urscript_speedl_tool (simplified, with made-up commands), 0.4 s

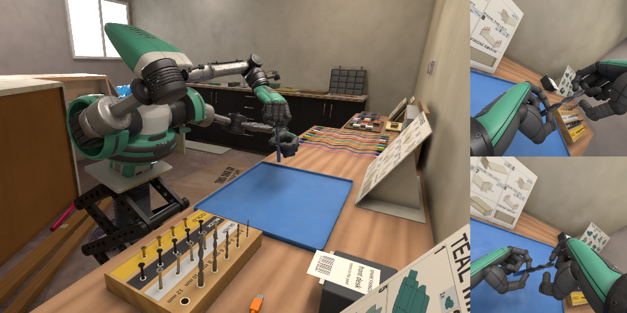R 135 202 891, 4 99 -11, 61 -11 -79, 14, tips 17 27 107, 17 67 108, 7 43 74, -10 40 66, -22 40 59. L 145 263 897, -64 10 -77, -77 0 64, 1, tips 18 -34 106, 19 -56 108, 6 -45 63, -10 -43 56, -22 -41 51. Base. Camera 426, 1 32 95, 100 -4 0

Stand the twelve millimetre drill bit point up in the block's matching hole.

right: speedl(in_tool([0.000, 0.000, 0.002, 0.00, 0.00, 0.00]), a=5)
right: rq_move(241)
right: set_thumb([0.000, 0.000, 0.000])
right: set_index([0.001, -0.008, 0.000])
right: set_middle([0.000, 0.000, 0.000])
right: set_ring([0.000, 0.000, 0.000])
right: set_little([0.000, 0.000, 0.000])
left: speedl(in_tool([0.000, 0.000, 0.000, 0.00, 0.00, 0.00]), a=5)
left: rq_move(255)
left: set_thumb([0.000, 0.000, 0.000])
left: set_index([0.000, 0.000, 0.000])
left: set_middle([0.000, 0.000, 0.000])
left: set_ring([0.000, 0.000, 0.000])
left: set_little([0.000, 0.000, 0.000])
set_base([0.000, 0.000, 0.000])
